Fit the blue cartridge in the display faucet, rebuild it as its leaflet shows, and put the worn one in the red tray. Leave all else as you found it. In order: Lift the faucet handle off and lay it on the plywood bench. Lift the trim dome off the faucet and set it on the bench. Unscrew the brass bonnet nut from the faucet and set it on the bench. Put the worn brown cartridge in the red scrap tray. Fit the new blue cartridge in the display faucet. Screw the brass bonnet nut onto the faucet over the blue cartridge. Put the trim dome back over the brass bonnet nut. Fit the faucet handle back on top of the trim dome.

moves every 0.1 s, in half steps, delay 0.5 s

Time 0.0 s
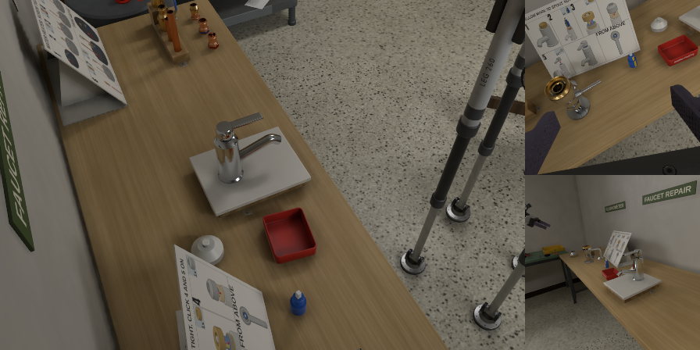C551 R603672373416553488492509599110e700715403

hold
B500498495
B500494483
B500489467
B500483451
B499479439
B499476432
B499476430
B499477432
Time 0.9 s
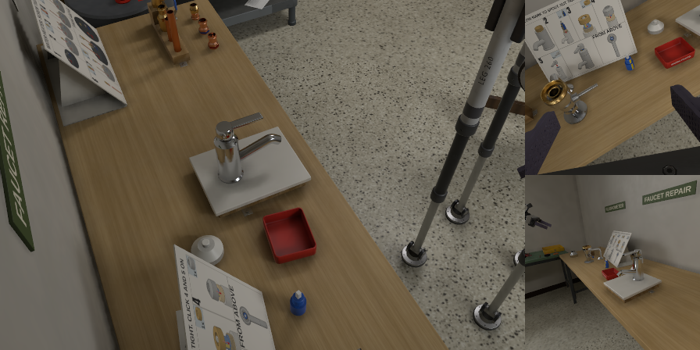C551 R598672376416553491495509599110e698715403

B499479439
B499483451
B500488466
B500495483
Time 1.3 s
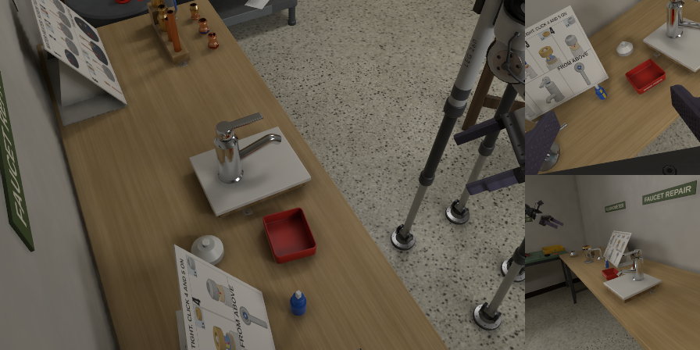C551 R572672399416553505512509599110e677715407

hold
hold
hold
hold
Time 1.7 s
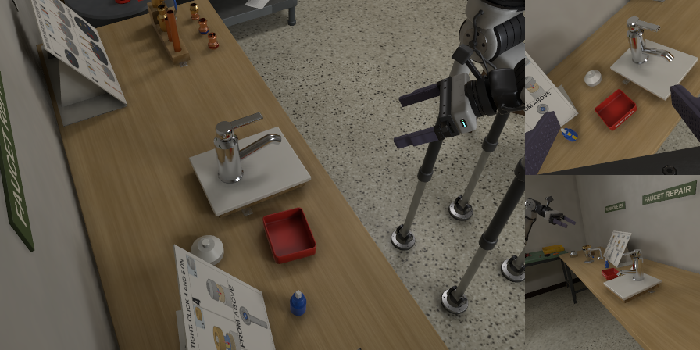C551 R551672425418554519529509595110e653715417

R480508511501496498497
R456516520502490496492
R427524536503482493500
R410530546504478491486
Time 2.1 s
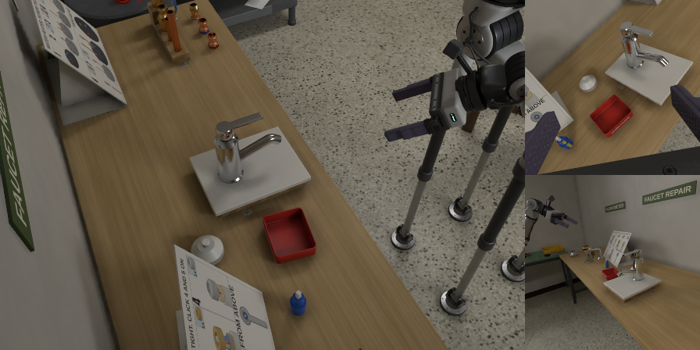C551 R551672426418553520529509595110e652715417

R401534552504474491500
R398536553503474493494
R396536553502472495500
R393536554502472495494
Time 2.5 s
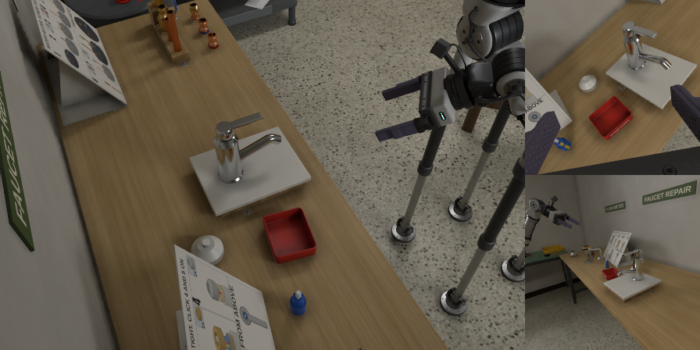C551 R545674428418555517525508596110e651714416

R395538554502472495500
R395538554503472497494
R396538553503472499500
R396536553503470499494
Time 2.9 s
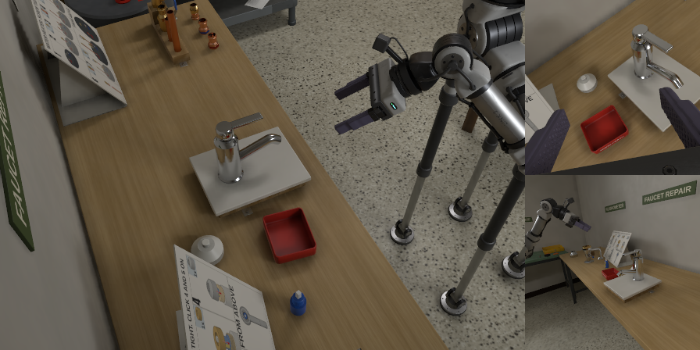C551 R525681438420560504508504600090e638705407

R395536554503470499500
R395538554502472501495
R399544550501474503500
R410548541499476502500
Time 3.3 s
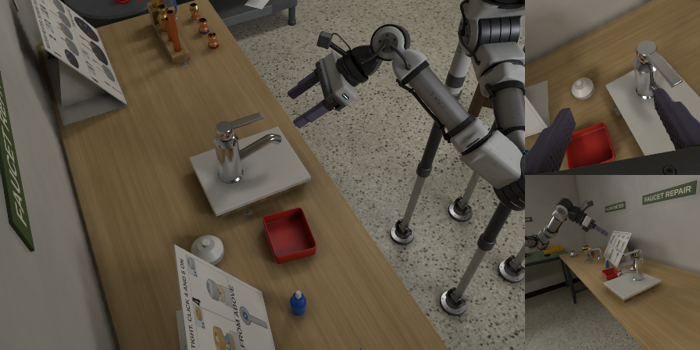C551 R504689449422562490489502599078e613695401

R434550526499482502500
R460548511
R482532501
hold
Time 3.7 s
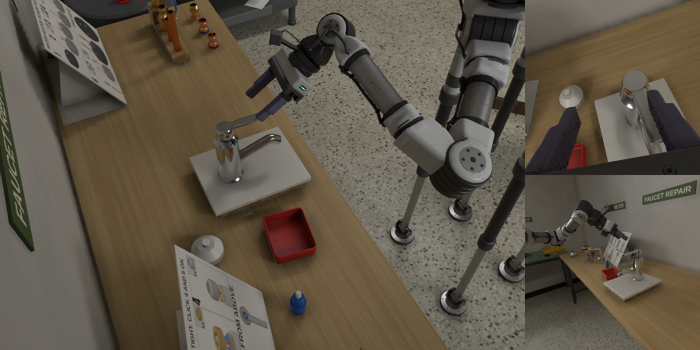C551 R480697461426562474467500595067e576690408

hold
R500500500
hold
R500504496
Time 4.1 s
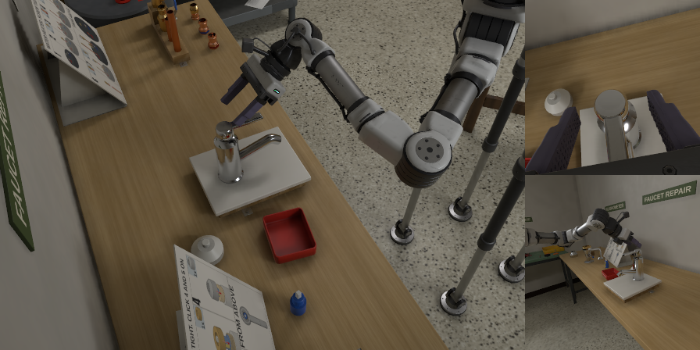C551 R471706464428562468460500592067e567693414

R499510488500502500500
R492522483500504500500
R481536483
R474542489
R475540491
R483528495
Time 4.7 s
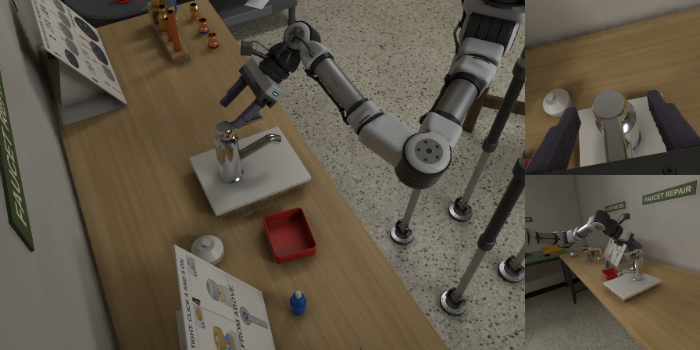C551 R470707464428562469460500592067e568694413

R493514497
hold
hold
R500500500500500500460
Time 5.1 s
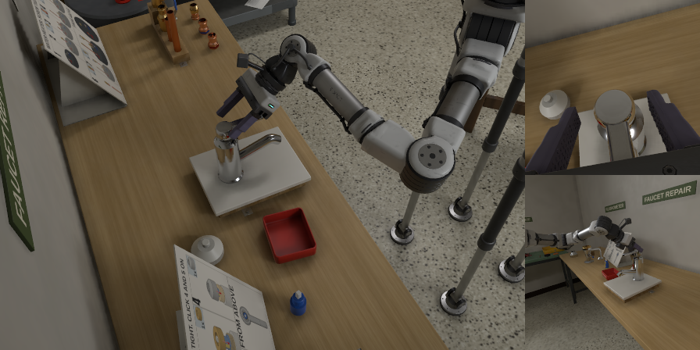C551 R467713461427562470462500592067e569696413

R500500500500500500460
R500500500500500500460
R500500500500500500460
R500500500500500500460
R500500500500500500490
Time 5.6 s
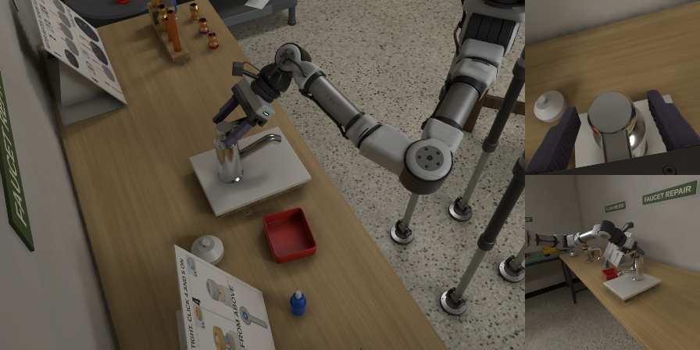C551 R465716460427562470462500592067e569698414

R500500500500500500490
R500500500500500500490
hold
hold
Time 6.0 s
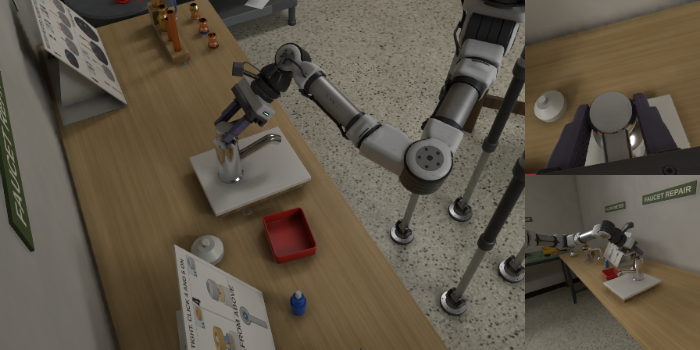C551 R465716460427562470462500592041e569698414

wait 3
R500486500
R498474499
R498462499
R500462500
R500480500
R500492500
hold
hold
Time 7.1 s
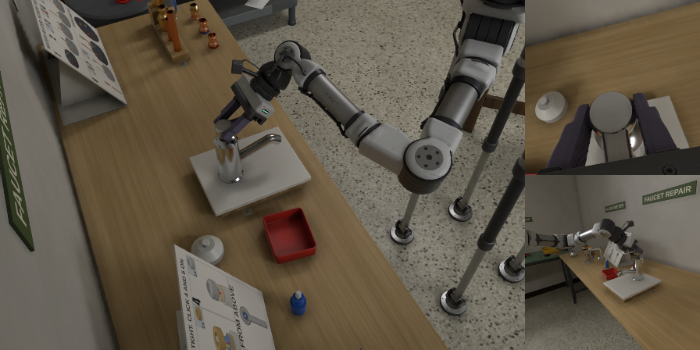C551 R465714460428562470462500592041e569697414

hold
R501488518500498500500
R502478540500496500500
R504496576500494500500e443480534
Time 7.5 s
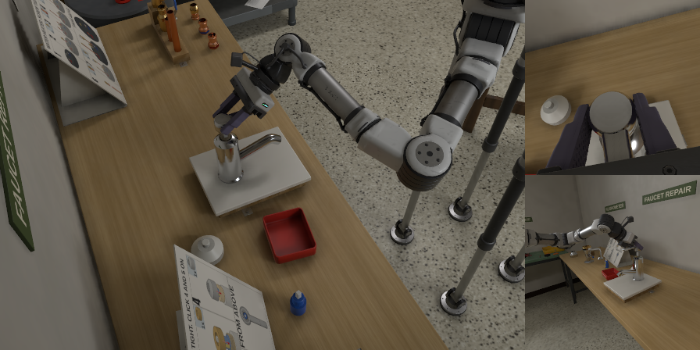C551 R465710460427562470462500592041e568695414

R503528602500492500500e429452541
R504560611500492500500e422442553
R504576605500492500500e423434560
R506592596500494500500e429454567
R505598592500494500500e432470575
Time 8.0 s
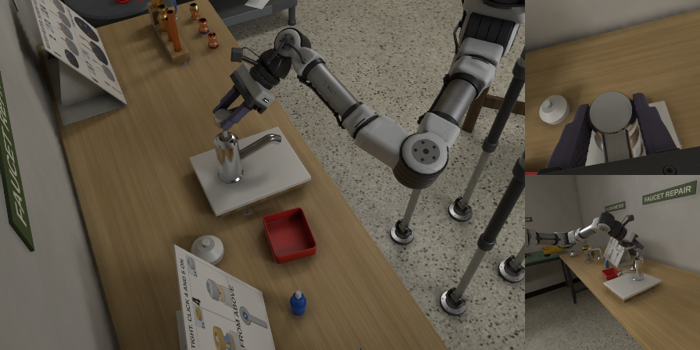C551 R465708463428562469461500592041e565694415

R505604588501494498500e434488587
R506604586501494498500e437494593
R507608578500494500500e448514589
R505606568e463540580
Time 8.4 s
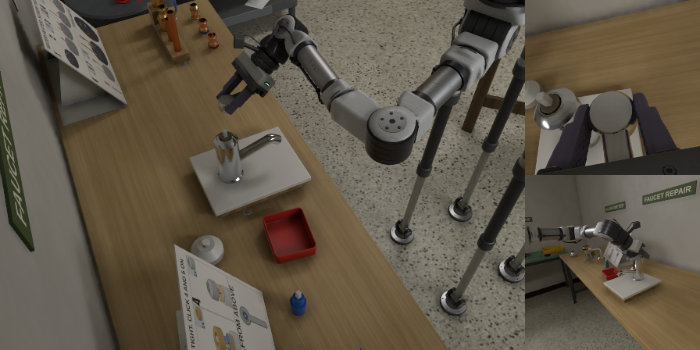C551 R466718484430562465455500589041e550684425

R505600544500498500500
R501582522
R501560507
R502536501
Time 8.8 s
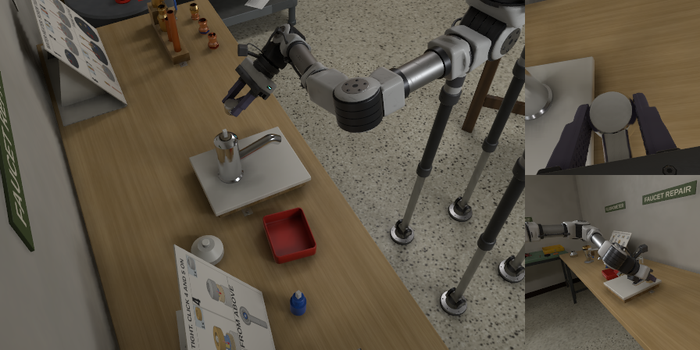C551 R467739502432562461451500587041e537680442

R503516499
R502510501501500498500
hold
hold
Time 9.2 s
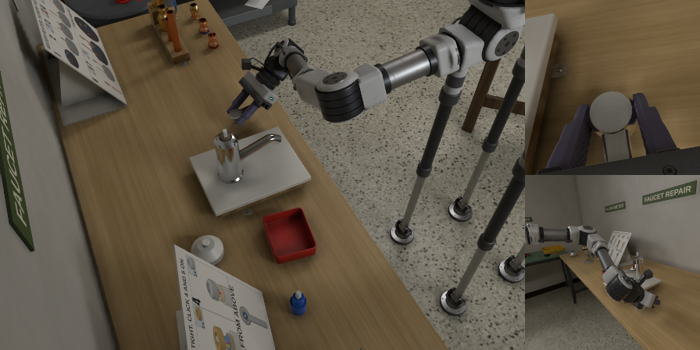C551 R467758511432561459449500586041e531689455

R500504500
R500502500501500498521
hold
R499500502
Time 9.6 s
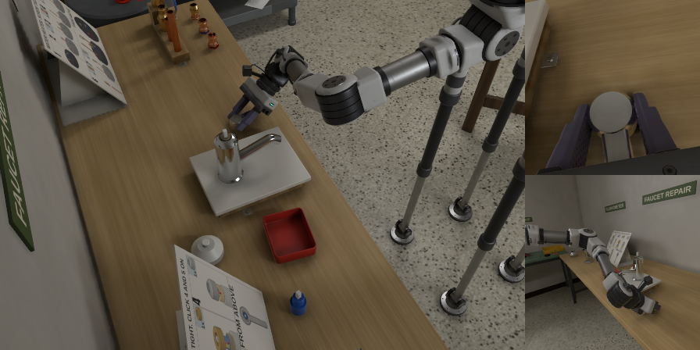C551 R467762511432561459449500586041e531691456

hold
hold
hold
hold
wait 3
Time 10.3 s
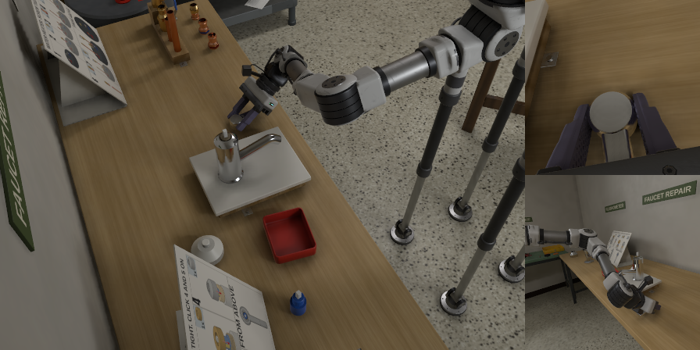C551 R467762511432561459449500586041e531691456

R509476504e491462505
R518448508e489440504
R523418497500502500503e498432486
R525408474500502500506e513436455
R516406439499502502500
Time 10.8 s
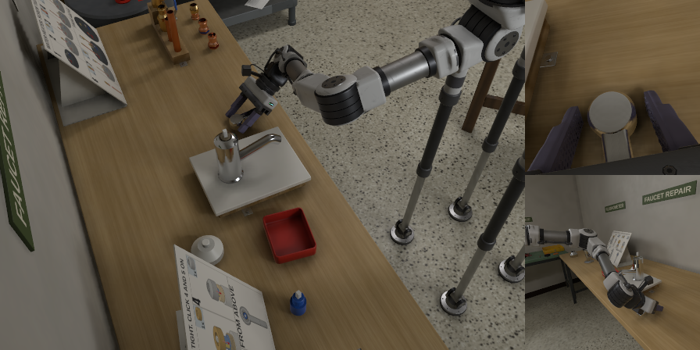C551 R467762512432562460449500586062e531691456

R509412410498504504511
R505418395498504504500
R504418392499504502504
R503418394499504502500e581426411
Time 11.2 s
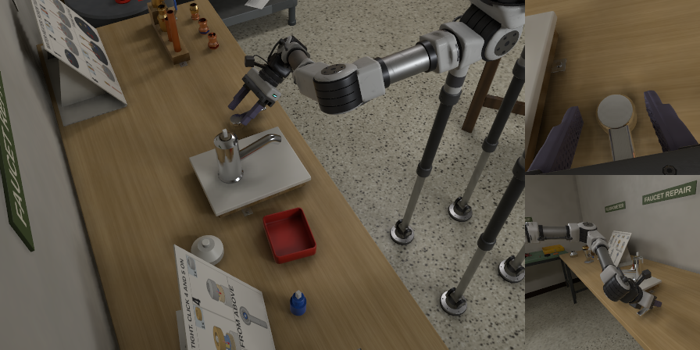C551 R470753512432562460449500586062e530682456

R503418394498504504504
R503420394498504504500
R501430398498504504500
R495470421499504502500
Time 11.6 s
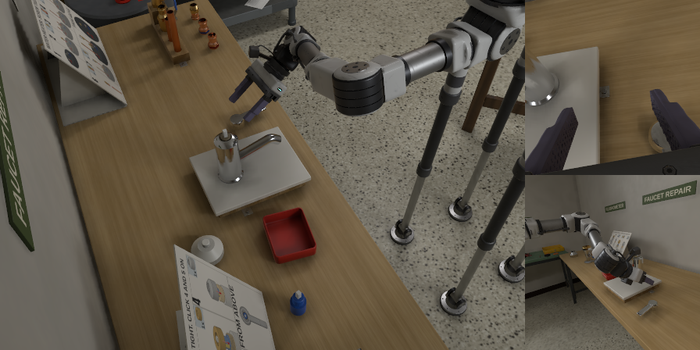C551 R473735497430560461452500588073e539669439

R489508449
R491520476e507504494
R496510489497500501500
hold
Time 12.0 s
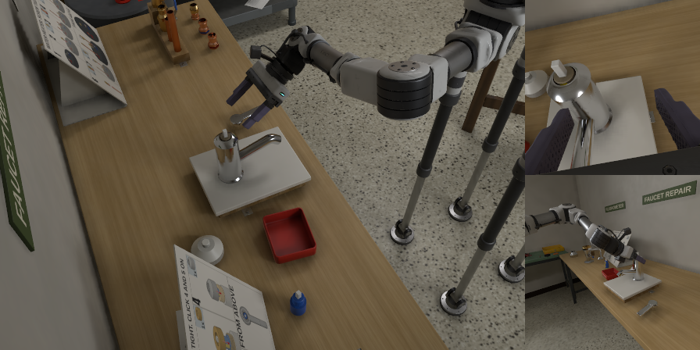C551 R474719475428558463454500589081e556655422

hold
hold
R491514496
R482526492
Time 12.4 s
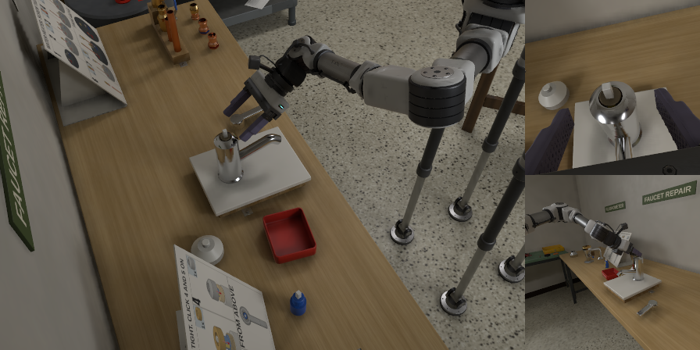C551 R473717463427558465456500590081e566653415

R474538489
R473542488
R477540488
R481532489
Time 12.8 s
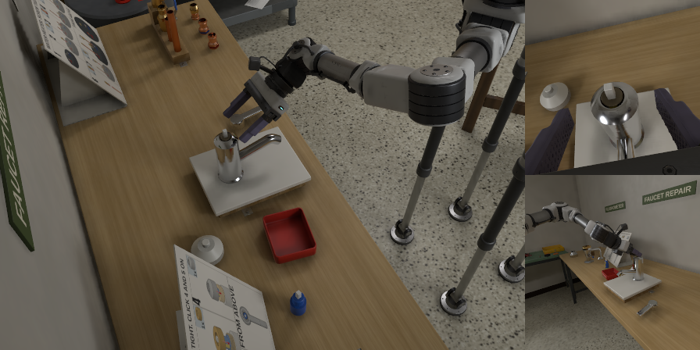C551 R473717463426557464456500590081e565652416

R488518493
hold
hold
R500498500500500500460
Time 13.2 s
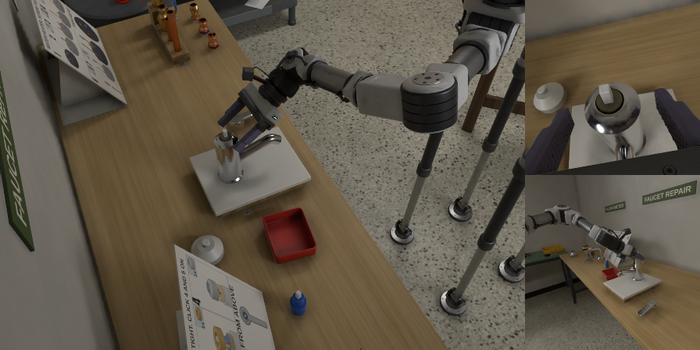C551 R468723461426557464456500590081e563657416

R500500500500500500460
R500500500500500500460
hold
R500500500500500500460
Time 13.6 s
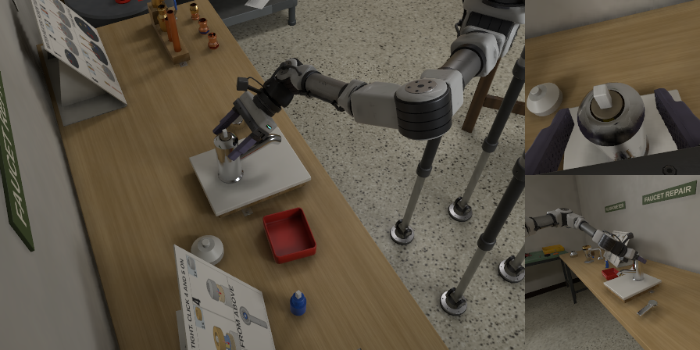C551 R465727460426557464456500590081e562661416

R499500502500500500460
R499500502500500500490
R500500500500500500490
R500500500500500500490
hold
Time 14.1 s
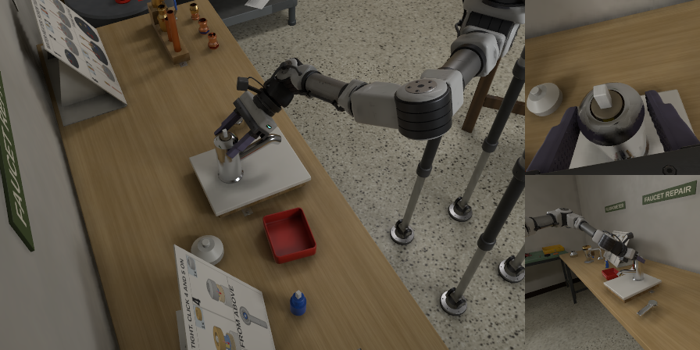C551 R465727459426557464456500590058e562661416

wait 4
R499486502
R499474502e504478502
R499462502e506472501
R500452500e509468500
R501478498
hold
hold
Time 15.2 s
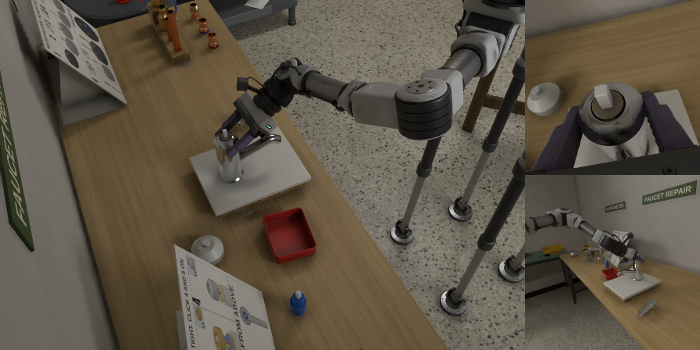C551 R465727459427558464456500590057e562661416

hold
hold
hold
hold
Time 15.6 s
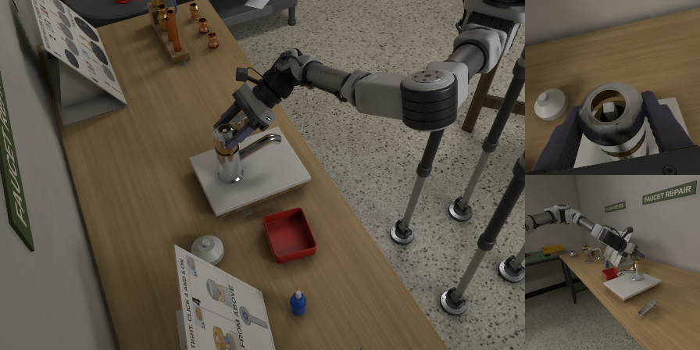C551 R465721459426557464456500590057e563656416

R501500498
hold
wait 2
R500474500
R497446501
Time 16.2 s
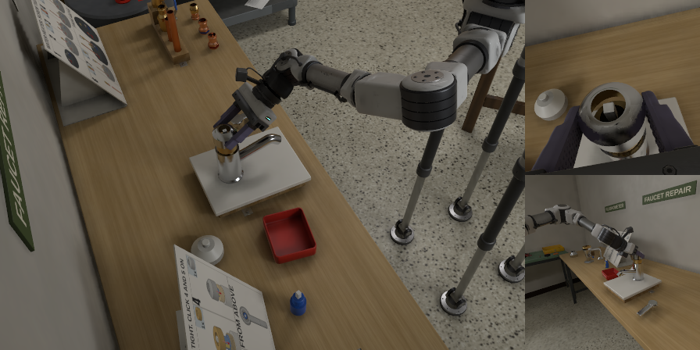C551 R465721459426557464456500590057e563656416

R481428509501498498500
R460438522501494498500e474466530
R429478537500488500500e432496555
R410526550500484500500e403532576
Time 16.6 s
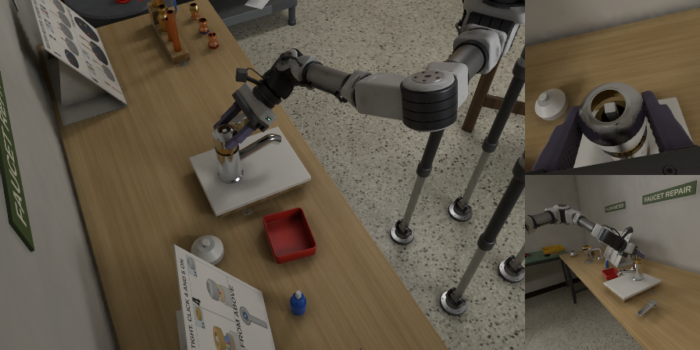C551 R465721459426557464456500590057e563656416

R404566554500484500500e398560584
R410584550500486500500
R419594545500486500500
R424602543500488500500
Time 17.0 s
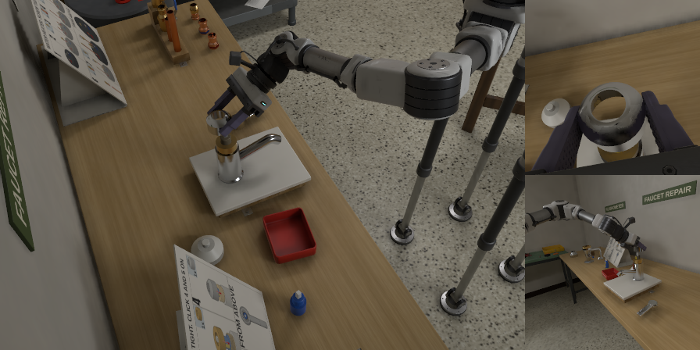C551 R462709461427558463455500589057e562650419

R427608542497488501500
R430608539497488501500
R436610537497490501500
R445612530499492502500
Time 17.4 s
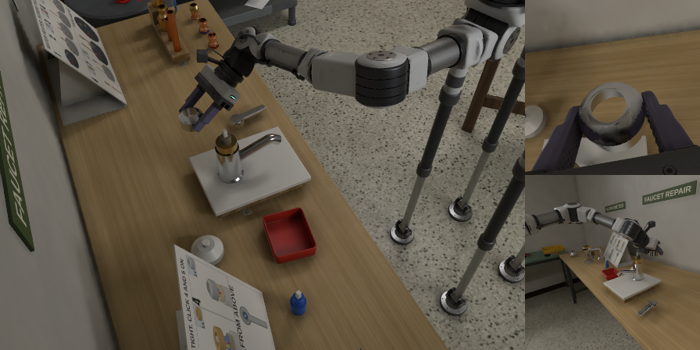C551 R443718471432558455445500584057e543659435

R465602520499496502500
R484586511499498502500
R497562503
R500540500
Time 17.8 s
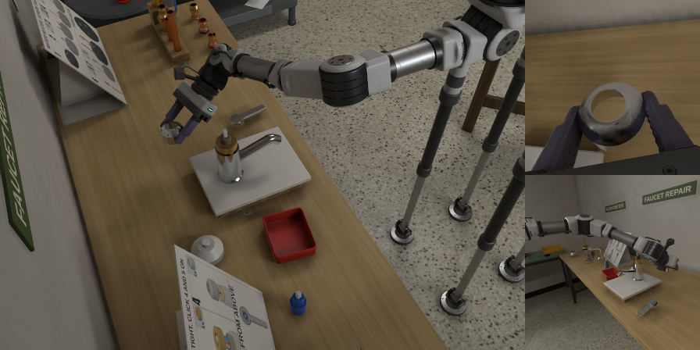C551 R428738479437558449438500578057e530676454

R501518498
hold
hold
R500508500
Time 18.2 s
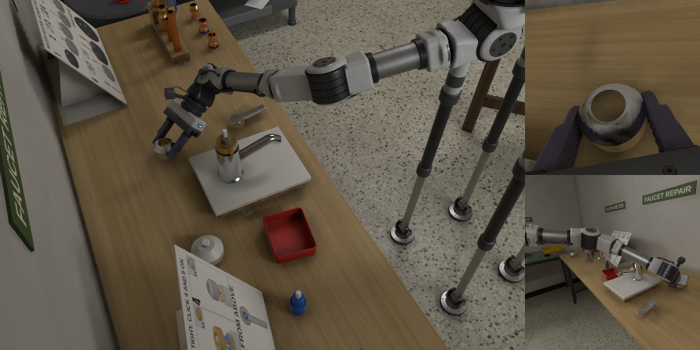C551 R419758484438557446434500575057e527691471

R500504500499500497521
R500502500
hold
hold
